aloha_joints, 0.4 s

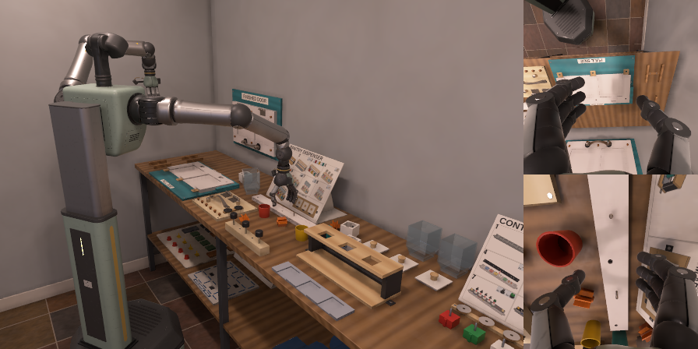R joints 90 77 -120 68 -62 11 115, 415 -667 891, 0 1 -100, 85 -53 0, 76, tips 0 -48 145, 23 46 146, 0 46 147, -23 46 147. L joints 140 18 -134 82 -75 50 12, 576 189 1279, -1 0 -100, 63 77 -1, 76, tips 0 48 145, 23 -46 147, 0 -46 146, -23 -46 147. Torso joints 827. Base. Camera -1225 -1312 1619, 86 40 -32, 42 -91 0
[2.446, 0.318, -2.330, 1.436, -1.318, 0.871, 0.215, 0.60, 0.000, 0.048, 0.145, 0.023, -0.046, 0.147, 0.000, -0.046, 0.146, -0.023, -0.046, 0.147, 1.575, 1.349, -2.096, 1.188, -1.076, 0.195, 2.011, 0.61, 0.000, -0.048, 0.145, 0.023, 0.046, 0.146, 0.000, 0.046, 0.147, -0.023, 0.046, 0.147, 0.827, 0.000, 0.000, 0.000]

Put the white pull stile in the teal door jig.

[2.447, 0.318, -2.330, 1.437, -1.318, 0.870, 0.216, 0.61, 0.000, 0.048, 0.144, 0.023, -0.046, 0.147, 0.000, -0.046, 0.146, -0.023, -0.046, 0.147, 1.436, 1.295, -2.100, 1.127, -0.937, 0.235, 2.047, 0.60, 0.000, -0.048, 0.144, 0.023, 0.047, 0.146, 0.000, 0.046, 0.147, -0.023, 0.047, 0.147, 0.827, 0.000, 0.000, 0.000]
